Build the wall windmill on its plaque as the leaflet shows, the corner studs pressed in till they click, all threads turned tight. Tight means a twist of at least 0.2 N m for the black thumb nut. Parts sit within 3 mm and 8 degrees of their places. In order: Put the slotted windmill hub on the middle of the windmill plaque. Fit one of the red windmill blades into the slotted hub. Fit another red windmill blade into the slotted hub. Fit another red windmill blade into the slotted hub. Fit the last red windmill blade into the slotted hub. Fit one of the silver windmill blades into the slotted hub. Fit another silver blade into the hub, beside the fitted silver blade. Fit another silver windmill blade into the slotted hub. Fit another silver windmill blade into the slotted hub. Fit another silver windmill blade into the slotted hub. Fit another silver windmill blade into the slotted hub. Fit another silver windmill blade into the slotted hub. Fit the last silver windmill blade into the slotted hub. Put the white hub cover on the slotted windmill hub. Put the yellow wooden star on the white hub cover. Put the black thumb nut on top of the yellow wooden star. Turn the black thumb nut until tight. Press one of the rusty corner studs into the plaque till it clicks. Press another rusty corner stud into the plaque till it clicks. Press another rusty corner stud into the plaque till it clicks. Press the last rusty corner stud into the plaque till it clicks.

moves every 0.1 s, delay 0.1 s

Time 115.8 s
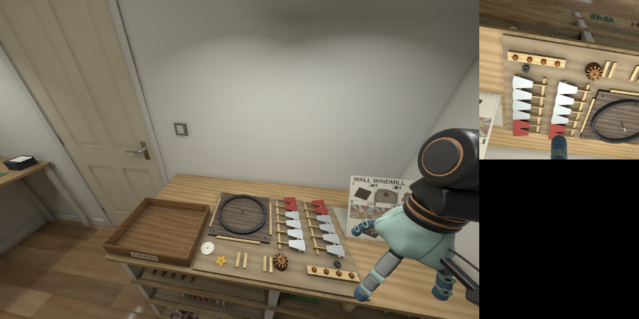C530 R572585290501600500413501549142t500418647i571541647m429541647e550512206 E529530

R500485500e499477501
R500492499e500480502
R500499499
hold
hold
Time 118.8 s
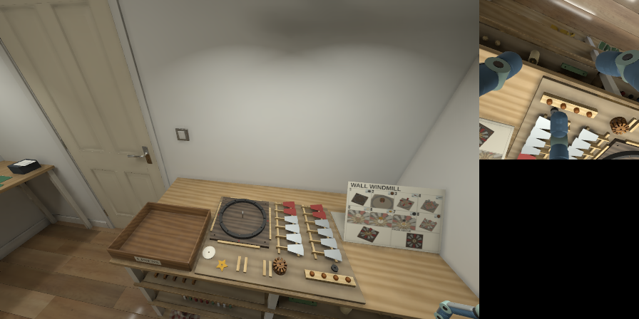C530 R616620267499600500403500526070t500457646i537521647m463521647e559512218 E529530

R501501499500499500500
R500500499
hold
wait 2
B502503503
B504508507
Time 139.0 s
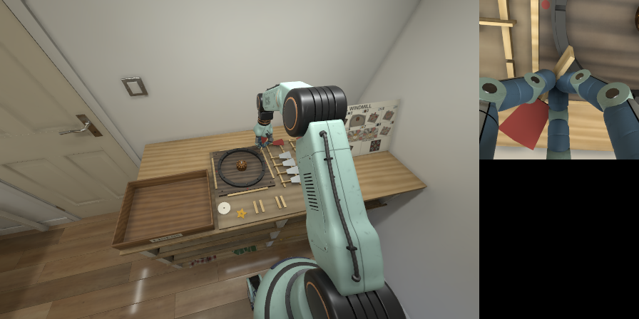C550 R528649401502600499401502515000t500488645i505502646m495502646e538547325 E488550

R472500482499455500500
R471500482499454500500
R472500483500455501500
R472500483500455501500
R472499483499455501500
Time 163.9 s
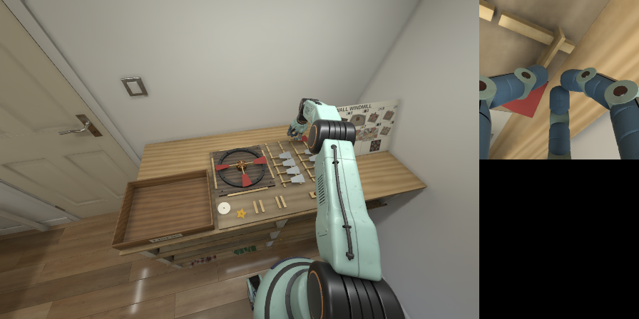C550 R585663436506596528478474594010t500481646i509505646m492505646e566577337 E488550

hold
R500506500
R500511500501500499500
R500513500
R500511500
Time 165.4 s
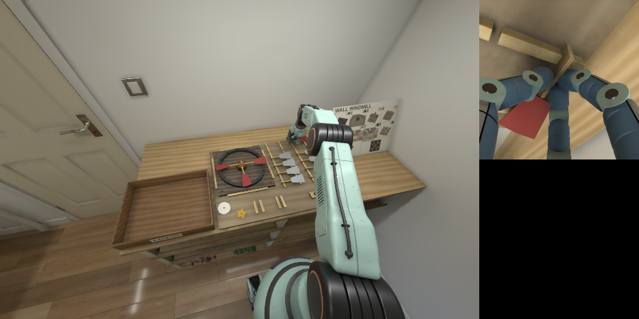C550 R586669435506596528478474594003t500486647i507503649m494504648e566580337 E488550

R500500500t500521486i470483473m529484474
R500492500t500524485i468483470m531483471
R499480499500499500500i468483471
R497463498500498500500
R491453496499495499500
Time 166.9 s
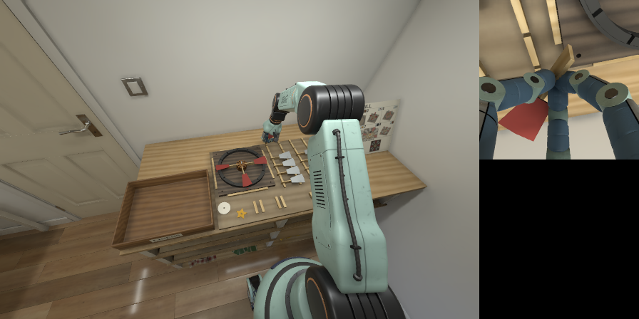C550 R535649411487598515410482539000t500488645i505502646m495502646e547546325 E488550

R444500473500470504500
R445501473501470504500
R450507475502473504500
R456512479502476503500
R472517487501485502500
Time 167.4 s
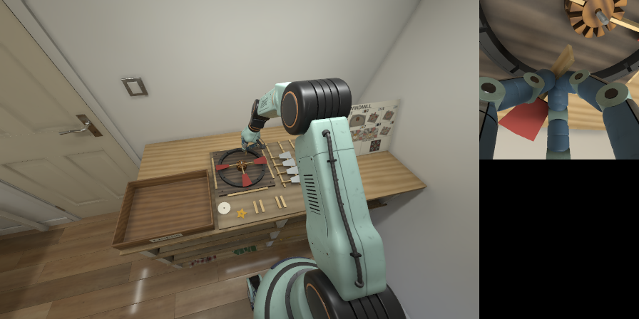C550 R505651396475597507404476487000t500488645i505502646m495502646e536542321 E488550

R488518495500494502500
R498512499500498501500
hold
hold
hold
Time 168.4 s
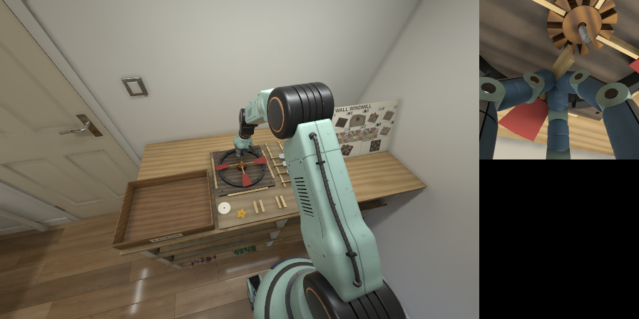C550 R501657394485598509403487481000t500488645i505502646m495502646e529544321 E488550

R501506500
R499508500500498500500
R497508499500496500500
R498510499500497500500
R500511500
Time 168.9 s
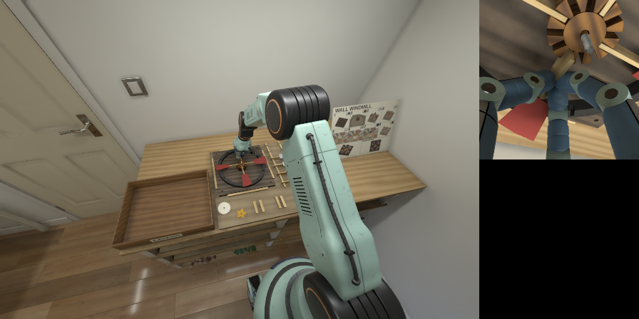C550 R500661394485598509403488477000t500488645i505502646m495502646e529546322 E488550

R500507500
R500502500
hold
hold
Rt500493500i502502500m496503501
Rt500490500i504503501
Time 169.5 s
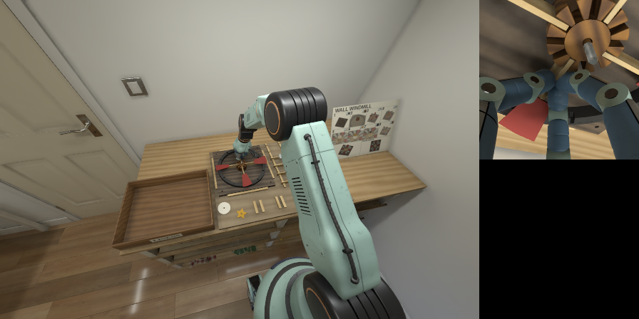C550 R500663394485598509403487477000t500488645i505502646m495502646e528547323 E488550

Rt500488499i503503500
Rt500494500i502502500m499502500
Rt500502501i503502500
Rt500506501i504503500
Ri505503501
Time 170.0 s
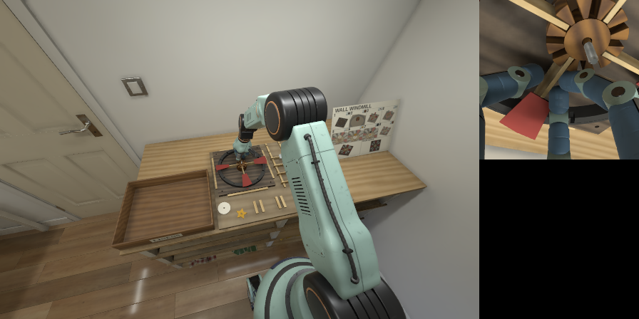C550 R500663394485598509403487477011t500477645i507505646m492505647e528547323 E488550

Rt500503500i505502501
Rt500502500i504500502
Ri503498502
Ri501496502
Ri499494501
Ri499493501
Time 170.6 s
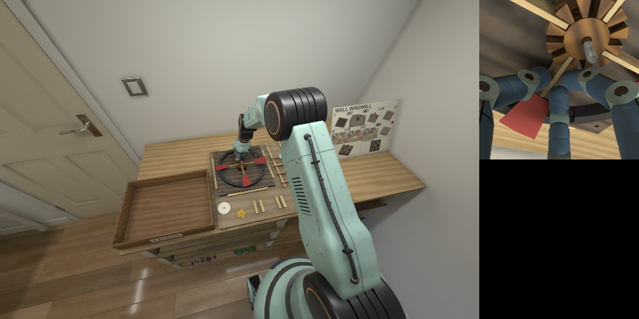C550 R500663394485598509403487477009t500484646i509506647m492505647e528547323 E488550

R501497500i499493499
R501491500i501495498
R500484500i504499499
R501480500i505505500
R506476497499504500500t500499501i501505500
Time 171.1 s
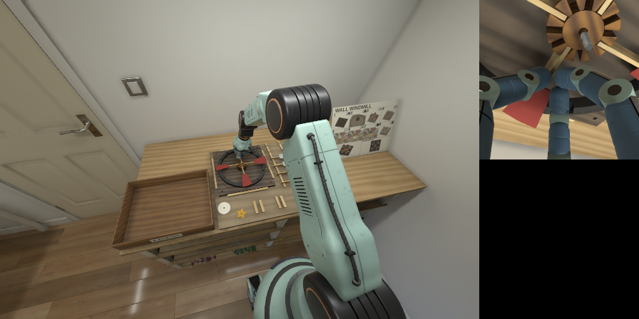C550 R500658394485598509403487477008t500484646i509500646m492505647e529545322 E488550

R514474493498511500500t500498501i499504500
R529482484496522499500i498501500
R542492477494531499500
R547498475493535499500t500499500i499500500
R549500474493537499500
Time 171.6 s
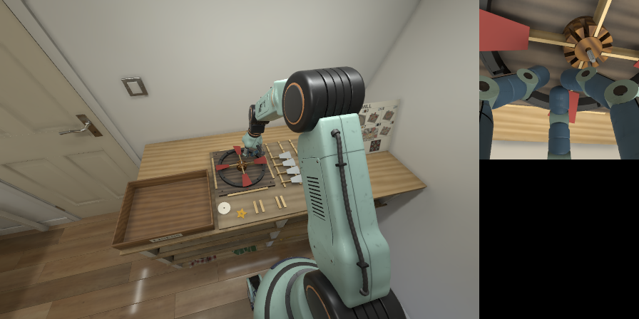C550 R515650386489599508402488515010t500482647i509505647m492505647e535535315 E488550

R548501474494537498500
R549500473495537497500
R548500474495536497500
R548500475496536498500
R548503475496536497500
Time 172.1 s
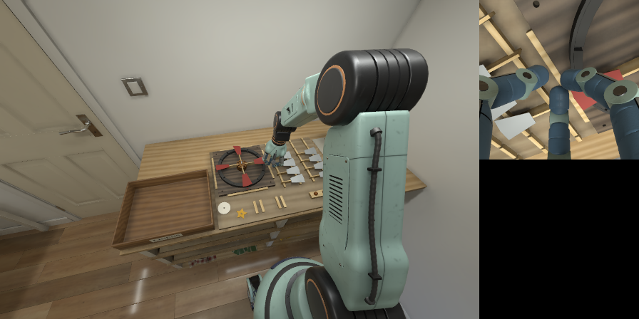C550 R541650371496600504435494576010t500481646i509505647m492505647e545526308 E488550

R546509475497535497500
R535522481498527497500
R522533489499517498500
R510530495499508498500
R503521498
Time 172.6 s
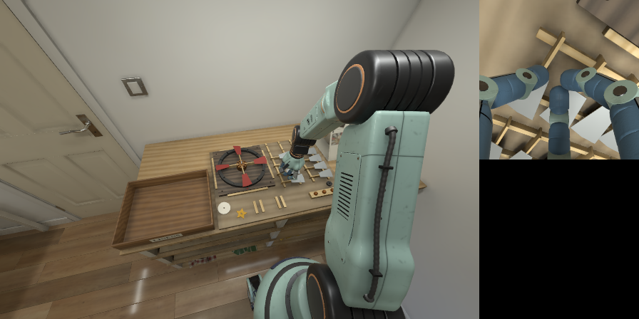C550 R560660361500600501478499598010t500481646i509505647m492505647e553527308 E488550

R500510500500500500500
hold
R500500500
hold
R500501500
R500506500
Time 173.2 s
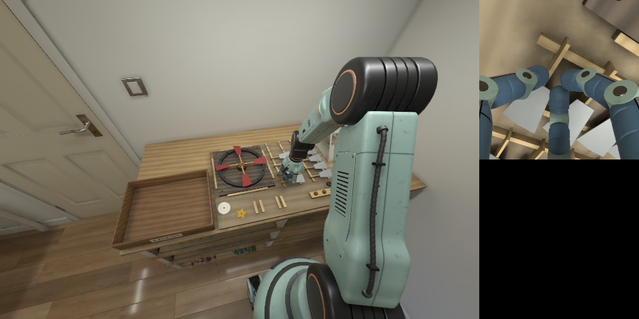C550 R560664361501600501479499598010t500481646i509505647m492505647e554530312 E488550

R500510500499499499500
R500512500
R500512500
R500507500
R500502500
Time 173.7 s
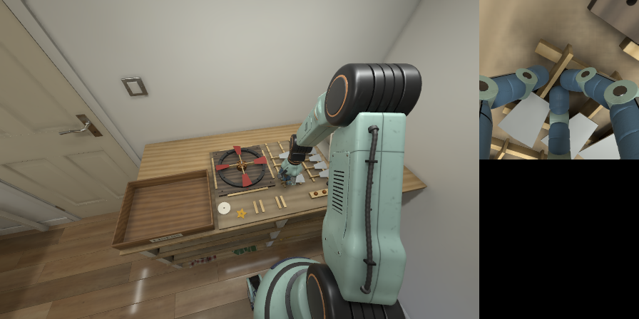C550 R561670361502600500478501598010t500481646i509505647m492505647e554533315 E488550

hold
hold
Rt500505500i496498500m504497500
R500500499
Rt500505500i495497500m505497500
R500500499t500505500
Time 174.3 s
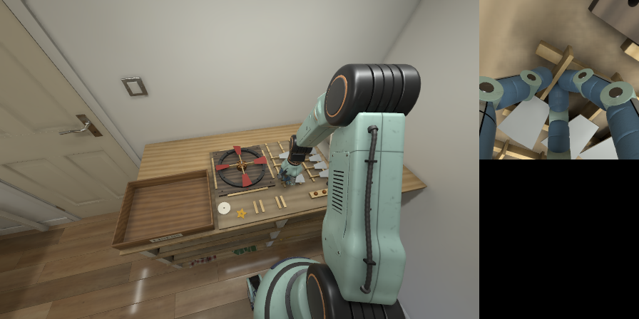C550 R561670361502600500478500598004t500485647i507504648m493503648e554533315 E488550

Rt500509495i487493491m513493491
Rt500518489i476487480m524486480
Rt500524483i468482470m532482469
R500498500t500523485i470483472m531483471
R500491499t500523485i470483472
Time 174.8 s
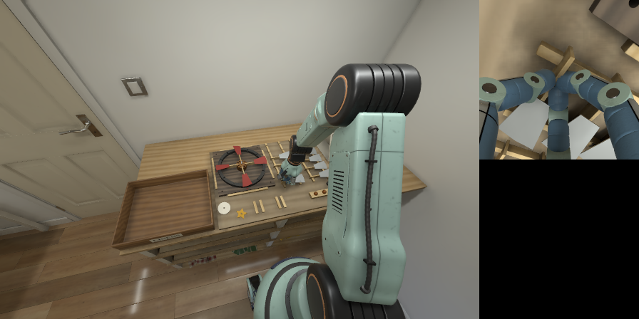C550 R561670360502600500478500598000t500488645i505502646m495502646e554533315 E488550

R500482500500501500500
R498466500500502500500
R492455502500505500500
R474460507500515501500
R457474513499526501500
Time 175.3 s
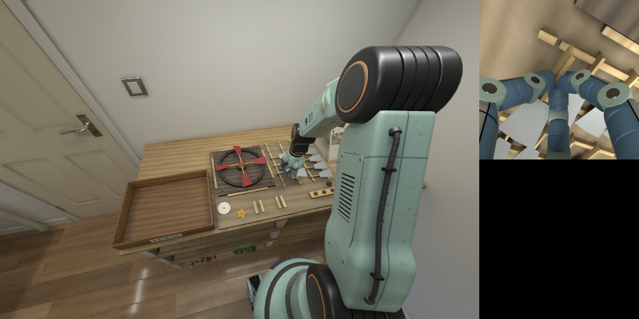C550 R558653361501600501485500599000t500488645i505502646m495502646e552525307 E488550

R447488517499533500500
R443497518500535500500
R441500518501536500500
R442501517501537501500
R447508516500533501500
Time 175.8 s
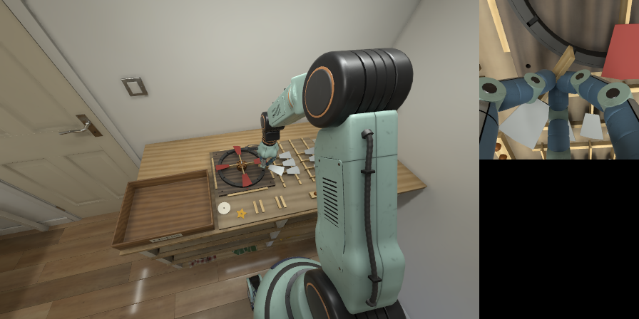C550 R525649371502600500551499586000t500488645i505502646m495502646e537528308 E488550

R454515514500529501500
R472518509500518501500
R489518503501508501500
R498511500
R501503500
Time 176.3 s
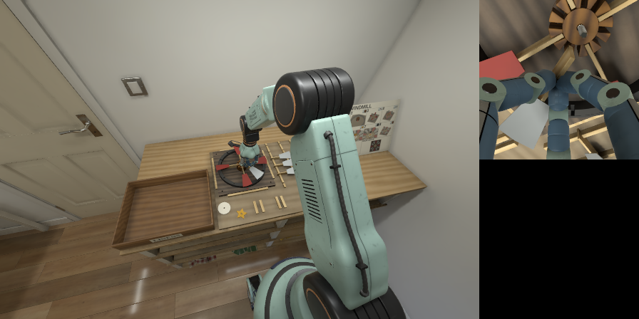C550 R512657375501600500574499567000t500488645i505502646m495502646e530535314 E488550

R501500500
hold
hold
R499501498500501498500
R499502497501503496500
R499502498501502496500
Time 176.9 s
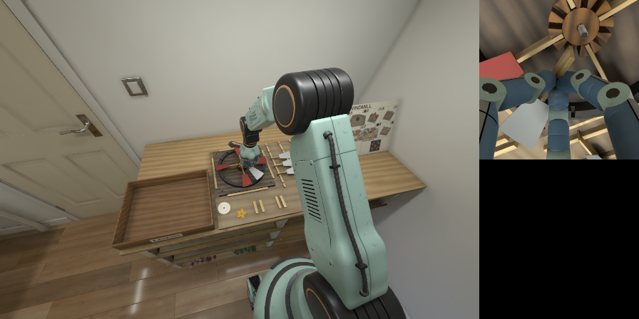C550 R512657375502600500574498567000t500488645i505502646m495502646e530535314 E488550

R500502499
R500505500
R500507500
R500507502500498500500
R500508503500497500500
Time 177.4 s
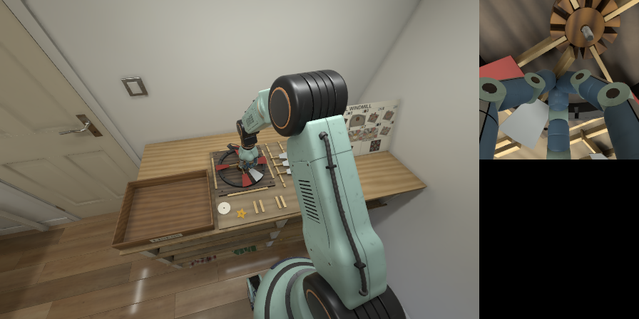C550 R512659374505600501575495565000t500488645i505502646m495502646e528536314 E488550

R501510502500497500500
R501510500
R500507500
R500503500
hold
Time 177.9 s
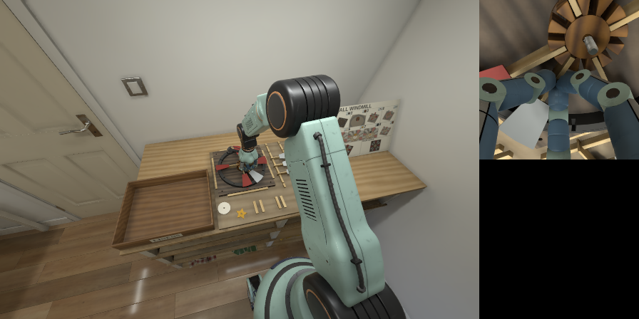C550 R512664375505600501573495568000t500488645i505502646m495502646e528539317 E488550

hold
Rt500506495i485492489m516492488
Rt500489499i504503500m496503500
Rt500491498
Rt500489499i503503501
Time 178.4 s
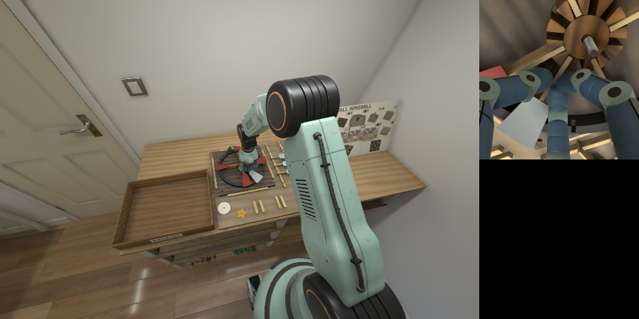C550 R512664375505600501573495568008t500481644i507503646m493503646e528539317 E488550

Rt500497502
Rt500503503i501501501
Rt500506503
hold
hold
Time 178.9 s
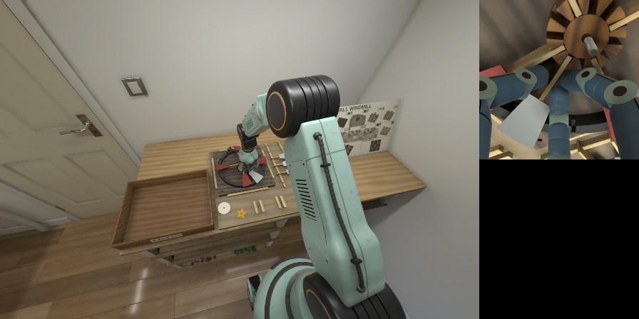C550 R512664375505600501573495568009t500482646i509505647m491505646e528539317 E488550

Ri500499500
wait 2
R500495500
R500490500
R500485500
R501480500
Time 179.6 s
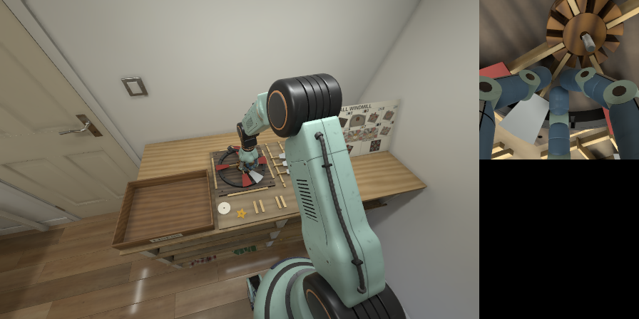C550 R512662375505600501573495568008t500484646i509505647m491505646e528538316 E488550

R507475500500495501500
R517474500499489501500
R535482500498478500500
R549492499498468500500
R556498499498464501500
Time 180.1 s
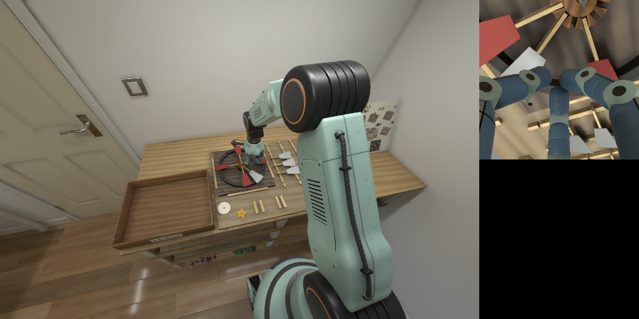C550 R520650375504600501560497580008t500484646i509504647m491505646e534531311 E488550

R558500500499462501500
R556503500499462501500
R553508499499465501500
R541522499499473500500
R527533500499482500500
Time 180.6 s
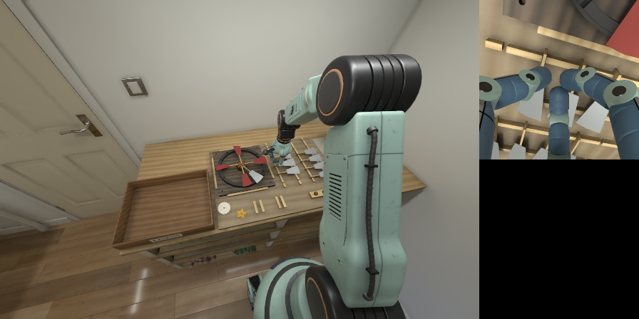C550 R553652374501600500491500600008t500484646i509504647m491505646e550531313 E488550

R512531500500491500500
R504521500500497499500
R500510500
hold
hold
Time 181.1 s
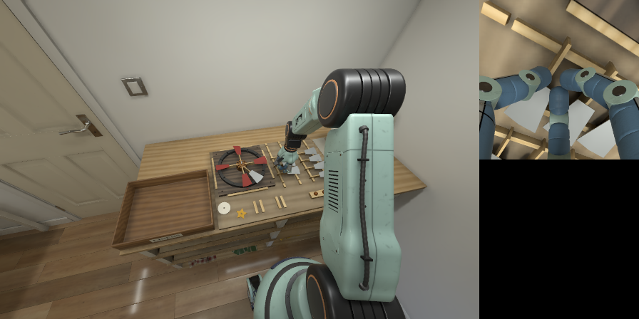C550 R558664374501600499478501598008t500484646i509504647m491505646e552536318 E488550

hold
R500506499501500501500
R500511499
R501513499
R500511500
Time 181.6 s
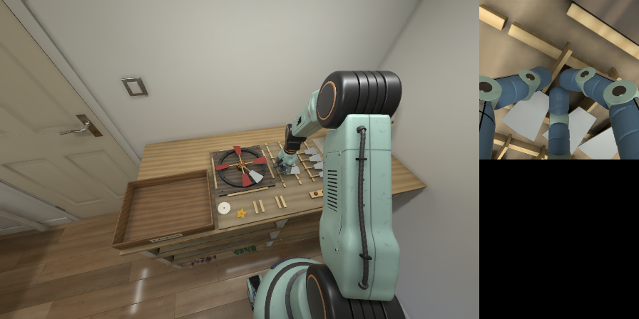C550 R558667374501600500478500598008t500484646i509504647m491505646e553537318 E488550

R500507500
hold
hold
hold
hold
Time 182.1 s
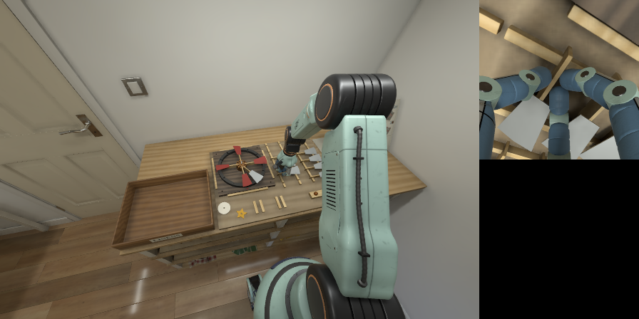C550 R558670374501600500478500598008t500484646i509504647m491505646e553539320 E488550

Rt500505500i495498500m504498500
hold
Rt500505500m504498500
Rt500504498i493496496m506497497
Rt500514492i481489486m518490487
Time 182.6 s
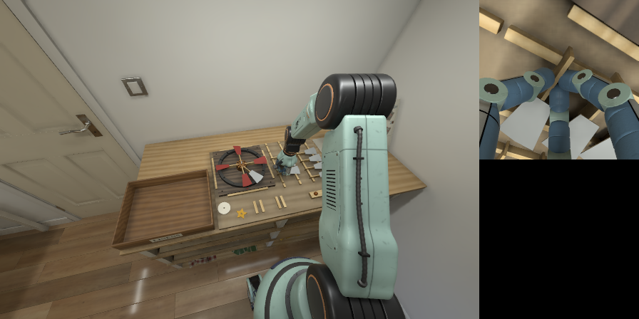C550 R558669374501600500478500598004t500487647i506504648m493504647e553539320 E488550

R500501499t500522485i471483474m528484475
Rt500524484i469482471m530483472
R500499500t500524485
R500492500t500523485m529483474
R500484500
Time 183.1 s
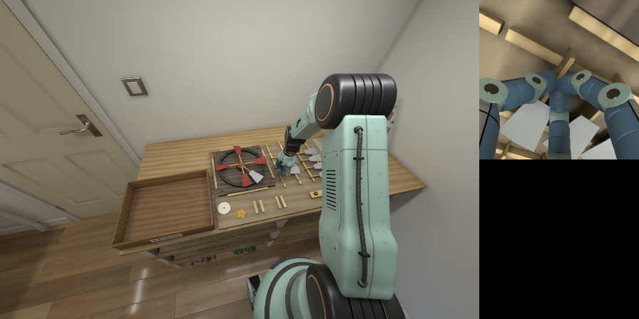C550 R558668374501600500478500598000t500489645i505503646m495503645e553538319 E488550

R499470500
R495459501500501500500
R480460503500507500500
R464469505499512500500
R453483508499516500500
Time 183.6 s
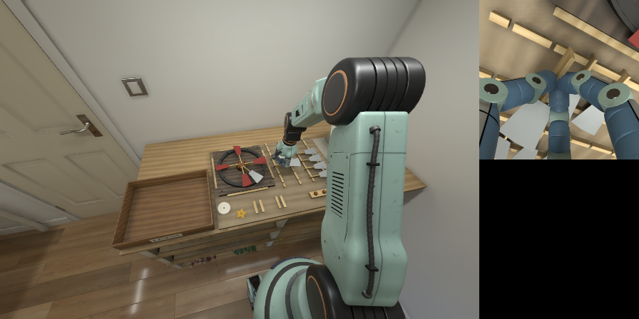C550 R552651375501600500485500599000t500489645i505503646m495503646e550530312 E488550

R447495508500519500500
R445500509500519500500
R447502508500519501500
R451509507500518501500
R460516506500514500500
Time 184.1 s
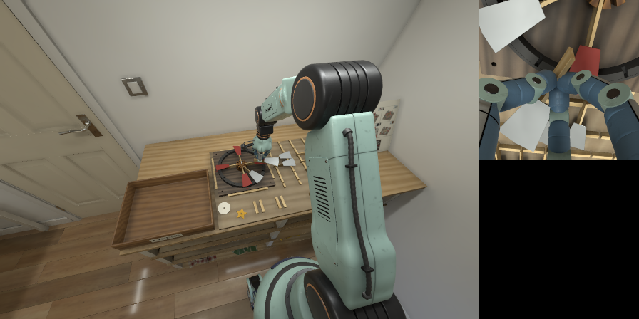C550 R523649379501600500520500598000t500489645i505503646m495503646e538532312 E488550

R476518504500508500500
R491516502500503501500
R499510500
hold
hold
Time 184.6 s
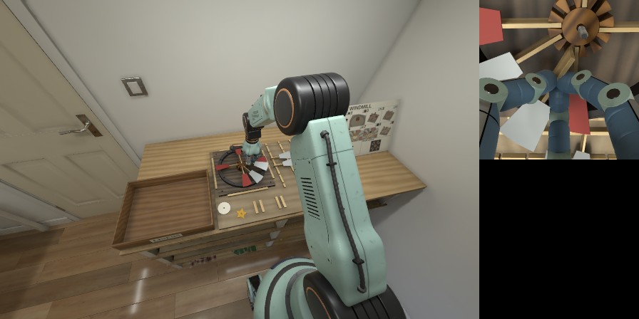C550 R514657381501600499530500595000t500489645i505503646m495503646e531538317 E488550

hold
R500501498502502500500
R500501496503504499500
R500502496502503499500
R500503499
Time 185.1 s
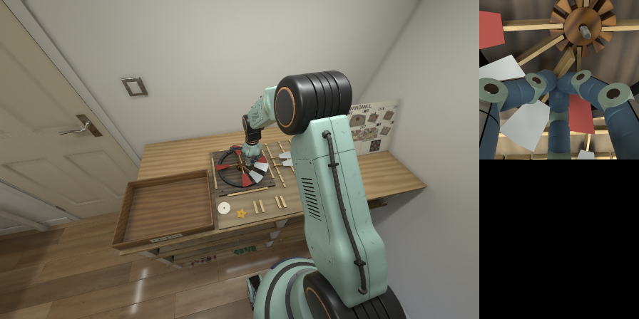C550 R514657380501600502533497594000t500489645i505503646m495503646e531537316 E488550

R500505500
R500506501
R500507502500498500500
R500508503500496500500
R500509502
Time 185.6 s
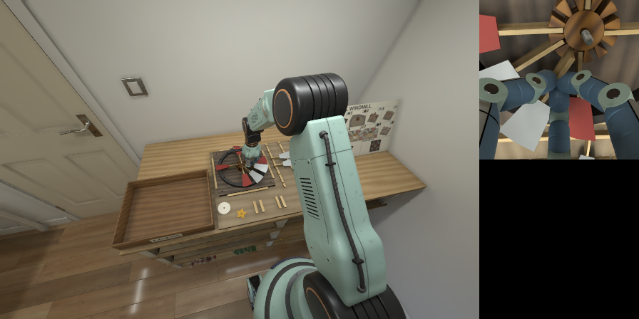C550 R514660380501600502532497595000t500489645i505503646m495503646e531538317 E488550

R500510501
R500506500
R500502500
hold
hold
Rt500491500i504502500m497502501
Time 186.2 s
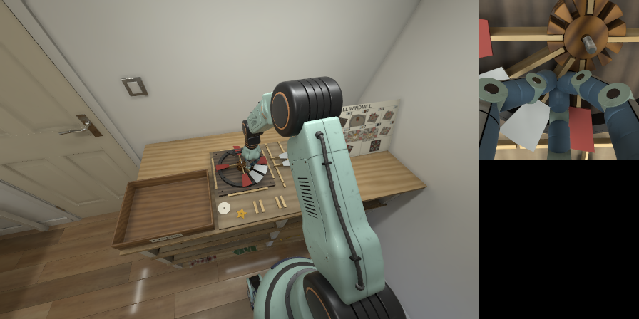C550 R514663381501600502530497595000t500489645i505503646m495503646e530540319 E488550

Rt500490499
Rt500491497m497502501
Rt500494500
Rt500500501i502502501
Rt500505503i503502502m499501500
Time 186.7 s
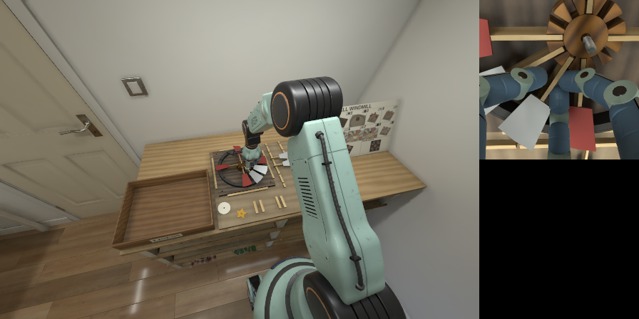C550 R514663381501600503530497595010t500480643i508504646m492505646e530540319 E488550

Rt500507503i503503503m499500500
Ri504503503
Rt500501500i504503503
Rt500498499
Rt500497499m499499501
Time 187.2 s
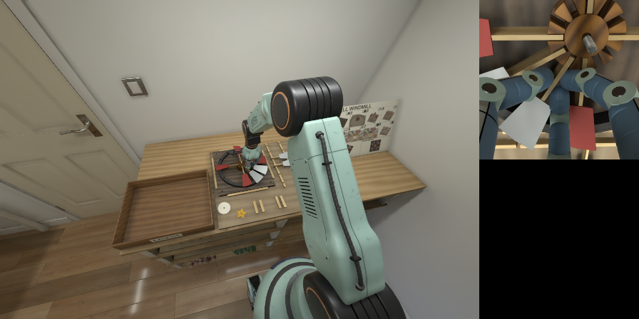C550 R514663381501600503530497595007t500486647i508505647m492505646e530540319 E488550

Ri504503501
Rm499498501
R500497500i504502500
R500492500i504502500m499498500
R500485500i502501499m500499499
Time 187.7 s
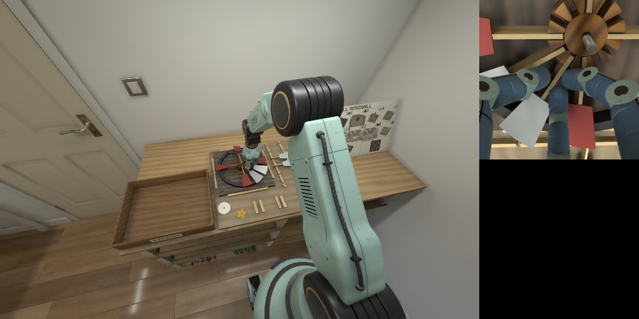C550 R515662380501600503530497595011t500483646i511506647m491504648e531540318 E488550

R501479500500499500500i499499499m501500499
R506476501500497500500t500499501i497498500m501501500
R514475503500495500500
R530483506499489500500m500501500
R545492509498483500500t500499500
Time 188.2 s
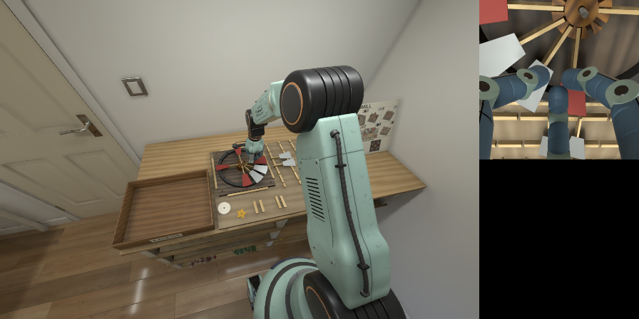C550 R521650382501600502521497598010t500482647i509505647m491504647e535533314 E488550

R552498510499481500500
R553501510499481499500
R551505510499481499500
R548511509499481500500
R536523507499486500500
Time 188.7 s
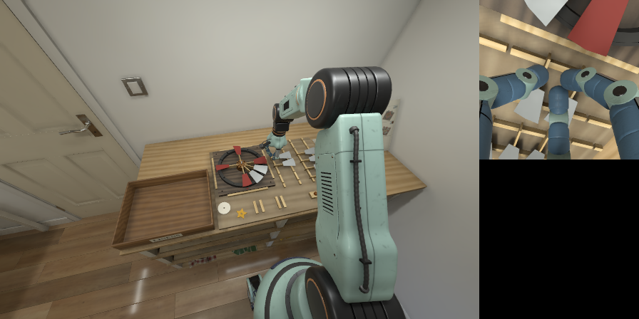C550 R547651386501600500489500599010t500481647i509505647m491505647e546535317 E488550

R521533504500492499500
R508529502
R502519500
R500509500500500500500
hold
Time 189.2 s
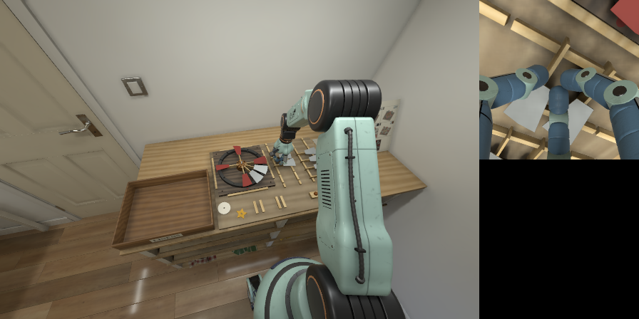C550 R555664388501600500478500598010t500481647i509505647m491505647e551543323 E488550

hold
hold
R500505500
R501510500
R501512500
R500511500
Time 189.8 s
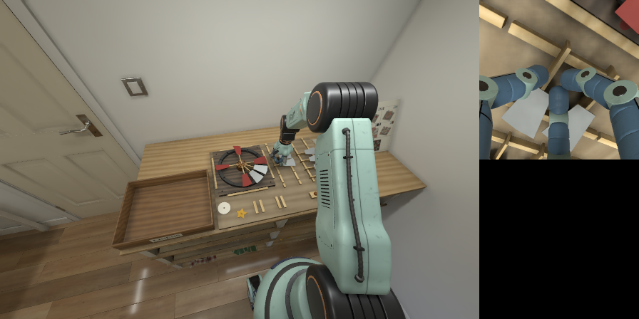C550 R555666388501600500478501598010t500481647i509505647m491505647e551545324 E488550

R500508500
hold
hold
hold
Rt500505500i495497500m505498500
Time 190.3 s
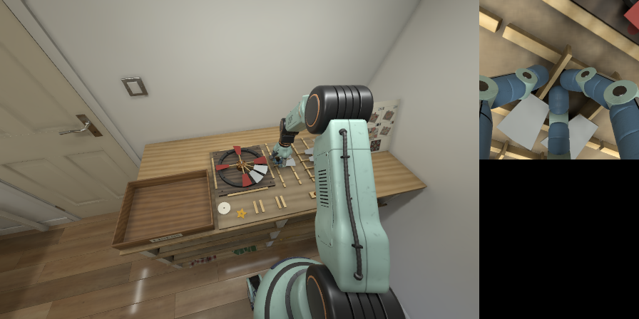C550 R555670388501600500478501598010t500481647i509505647m491505647e551547325 E488550

R500500499
Rt500505500m505498500
R500500499t500505500
Rt500509495i486493491m513492491
R500500499t500518489i475486480m525486480
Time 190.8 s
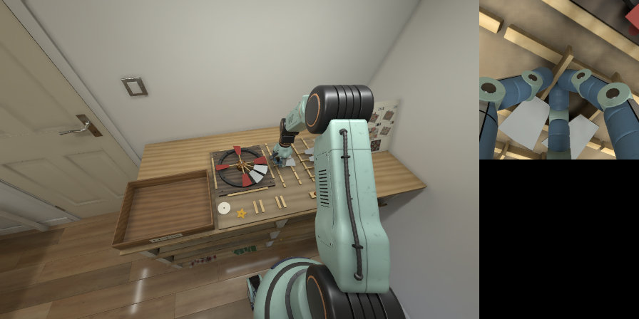C550 R555670388501600500478500598003t500486647i507504648m494504648e551546325 E488550

Rt500524483i467481469m532481469
R501498500t500523485
R501492500i468482471m531483471
R500484500
R498470500
